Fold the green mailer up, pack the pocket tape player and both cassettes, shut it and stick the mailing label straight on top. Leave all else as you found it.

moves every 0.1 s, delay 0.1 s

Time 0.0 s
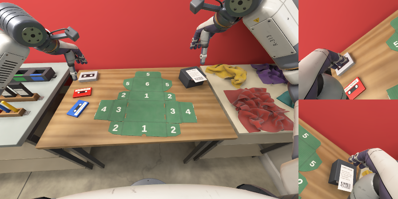C550 R549557355500600500495500600096t515488623i521606624m504606625r487607622l472604602e613553297 L426573350500600500505500400096t515512623i521394624m504394625r487393622l472396602e376568277

hold
R500498500 L500498500
R500493500e500493500 L500493500e500493500
R500485500e500485500 L500485500e500485500
R500478500e500479500 L500478500e500479500
R500474499e499476501 L500474499e501476501
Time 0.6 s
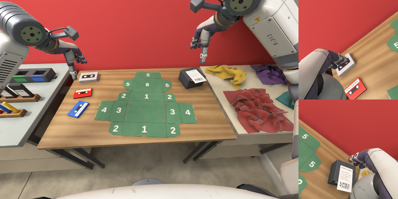C550 R549557355500600500495500600096t515488623i521606624m504606625r487607622l472604602e613553297 L426572350500600500505500400096t515512623i521394624m504394625r487393622l472396602e376568277

R500472500e499474501 L500472500e501475502
R500475500e500476500 L500476500e500477501
R500480500e500480500 L500481500e500480500
R500482500e500481500 L500481500e500480500
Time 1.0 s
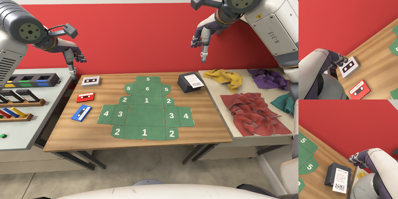C550 R549555355500600500495500600096t515488623i521606624m504606625r487607622l472604602e612552298 L426571350500600500505500400096t515512623i521394624m504394625r487393622l472396602e376567277

R500481500e500480500 L500480500e500480500
R500480500e500480500 L500480500e500480500
R500481500e500481500 L500481500e500480500
R500481500e500481500 L500481500e500481500
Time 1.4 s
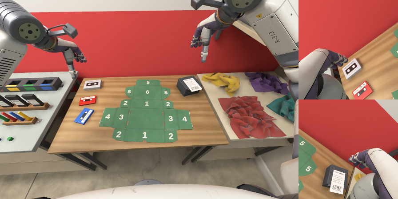C550 R549555355500600500495500600096t515488623i521606624m504606625r487607622l472604602e612552298 L426571350500600500505500400096t515512623i521394624m504394625r487393622l472396602e376567277

R500482500e500481500 L500482500e500482500
R500482500e500482500 L500482500e500482500
R500485500e500484500 L500485500e500483499
R500490500e501487499 L500490500e499486497
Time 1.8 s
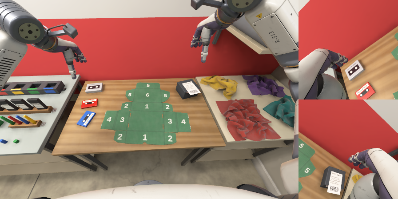C550 R549555355500600500495500600096t515488623i521606624m504606625r487607622l472604602e612552298 L426571350500600500505500400096t515512623i521394624m504394625r487393622l472396602e376567277

hold
hold
hold
hold
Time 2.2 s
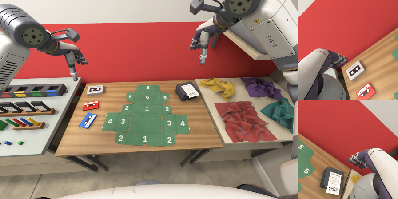C550 R549558355500600500495500600096t515488623i521606624m504606625r487607622l472604602e613554297 L426573350500600500505500400096t515512623i521394624m504394625r487393622l472396602e376568277

hold
hold
R499500500
R498502500499501502500
R495505500497502504500e500499500
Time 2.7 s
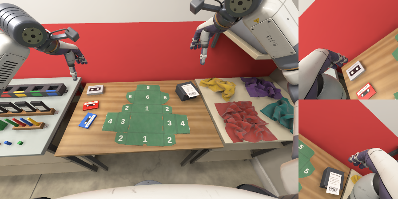C550 R549557355500600500495500600096t515488623i521606624m504606625r487607622l472604602e613554297 L426573350500600500505500400096t515512623i521394624m504394625r487393622l472396602e376568277

R493508499496504506500e500500500
R490511498495505508500e501500499
R487514497493507510500e500502500
R485516497491509512500e500501500
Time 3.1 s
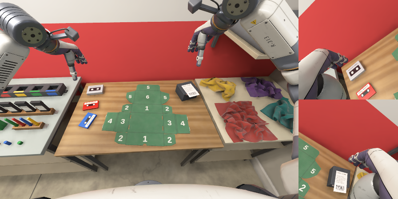C550 R546560354492600495500505600096t515488623i521606624m504606625r487607622l472604602e613554297 L426573350500600500505500400096t515512623i521394624m504394625r487393622l472396602e376568277

R483519496489511513500e500500500
R482519496487513515500e500502500
R481521494485515516500e501502499
R480523493483517517500e501503499
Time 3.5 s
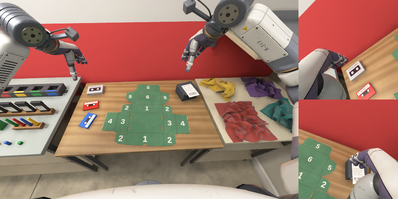C550 R538568352472594483513521597096t515488623i521606624m504606625r487607622l472604602e613554297 L426573350500600500505500400096t515512623i521394624m504394625r487393622l472396602e376568277

R480524493481520517500e501502499
R480525492478523517500e501503499 L500500500
R480524492475526517500e501502499
R481525492473529516500e501503499
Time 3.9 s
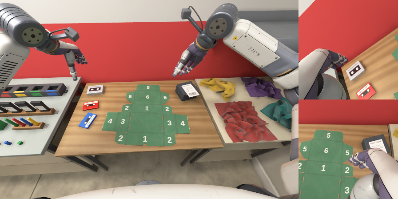C550 R529577348444578471529551581096t515488623i521606624m504606625r487607622l472604602e613555297 L426573350500600500505500400096t515512623i521394624m504394625r487393622l472396602e376568277

R482525492471531514500e500502500
R484525493469533513500e501502499
R486525494467535512500e502504498
R489526495464537510500e502505498
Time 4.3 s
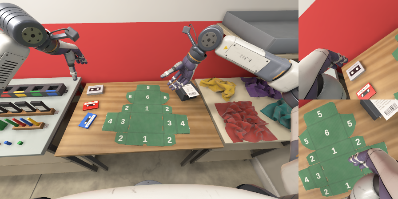C550 R520586345418551475541583537096t515488623i521606624m504606625r487607622l472604602e613556297 L426573350500600500505500400096t515512623i521394624m504394625r487393622l472396602e376568277

R491527495462538508500e501503499
R493527496461539506500e501502499
R495528497460539503500e500505499
R498528497459539502500e500505499
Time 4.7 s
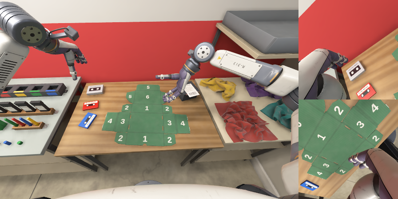C550 R515596344406533503531590468096t515488623i521606624m504606625r487607622l472604602e614557296 L426572350500600500505500400096t515512623i521394624m504394625r487393622l472396602e376568277

R500529496459538501500e501502499
R503530496458538499500e502503498
R504528496458537498500e501503499
R505527496458536497500e501505498
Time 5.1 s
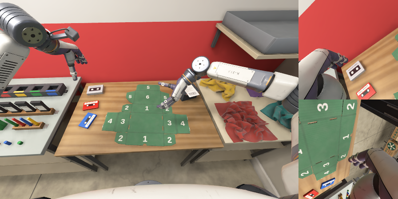C550 R515609344415543531496553416096t515488623i521606624m504606625r487607622l472604602e614559296 L426573350500600500505500400096t515512623i521394624m504394625r487393622l472396602e376568277

R506526495459534497500e501505498
R507525495461533497500e502501498
R507525496463531497500e501502499
R507522496464529497500e501502499
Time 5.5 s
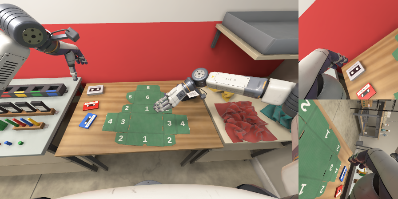C550 R518621342435567537451501413096t515488623i521606624m504606625r487607622l472604602e614561295 L426573350500600500505500400096t515512623i521394624m504394625r487393622l472396602e376568277

R508521496466527497500
R508519497469525497500
R507517497472523497500
R507514498475520498500
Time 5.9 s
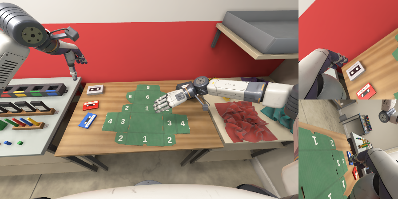C550 R522630340451584522422468447096t515488623i521606624m504606625r487607622l472604602e615562294 L426573350500600500505500400096t515512623i521394624m504394625r487393622l472396602e376568277

R506513498478518498500
R505511499481515498500
R504509499485512499500e500499500
R504506499489509499500e501498499
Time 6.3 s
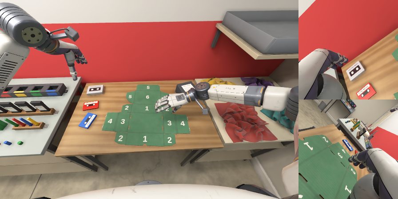C550 R525636339457590505411459481096t515488623i521606624m504606625r487607622l472604602e615563294 L426573350500600500505500400096t515512623i521394624m504394625r487393622l472396602e376568277

R503504500493507499500e500497501
R501503500496504500500e500500500
R500501500
hold
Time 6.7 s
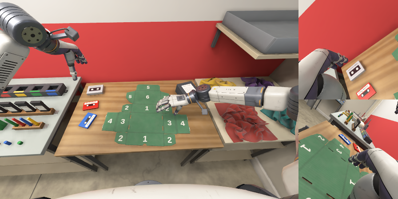C550 R526638339458591498409458496096t515488623i521606624m504606625r487607622l472604602e615562294 L426573350500600500505500400096t515512623i521394624m504394625r487393622l472396602e376568277

hold
hold
L505513494502507499500
L511525489504514497500
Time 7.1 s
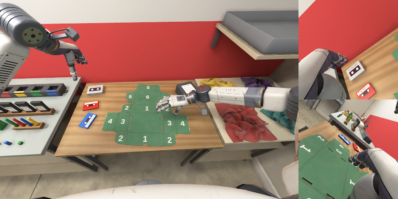C550 R526639339458591498410457496096t515488623i521606624m504606625r487607622l472604602e615563294 L426573350500600500504500400096t515512623i521394624m504394625r487393622l472396602e376568277

L513532485505518496500
L512531486506519496500
L513532486506518496500
L513532487505518496500
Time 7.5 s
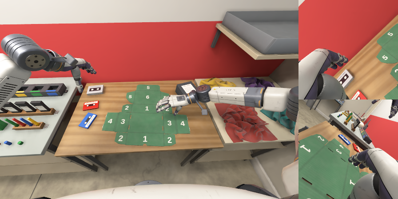C550 R526638339458591498410457496096t515488623i521606624m504606625r487607622l472604602e615563294 L431586345506600507479508403096t515512623i521394624m504394625r487393622l472396602e371574266

L513532487505518496500
L512532487505518496500
L513532486505518495500
L513531486505518495500
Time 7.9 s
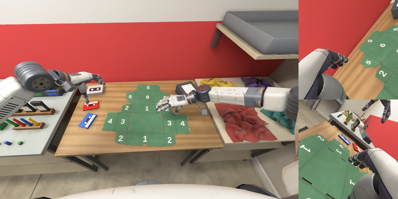C550 R526638339457590498410457496096t515488623i521606624m504606625r487607622l472604602e615563294 L437599340514598512455517412096t515512623i521394624m504394625r487393622l472396602e367577254

L512531487505518496500
L513532487506518496500
L513532487506518496500
L513532487505518496500
